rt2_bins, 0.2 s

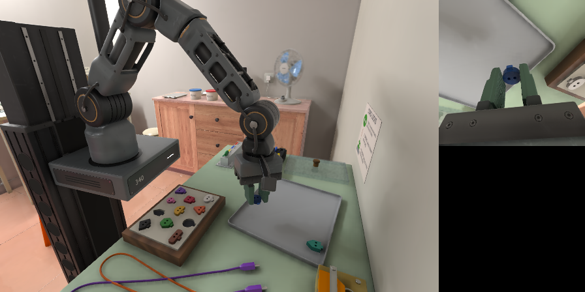R 523 -49 68, 1 0 -100, -85 -52 0, 24. Base. Camera 586 -482 377, -31 87 -39, 94 33 -2

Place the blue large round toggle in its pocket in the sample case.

0 96 105 128 129 126 181 255 128 128 128
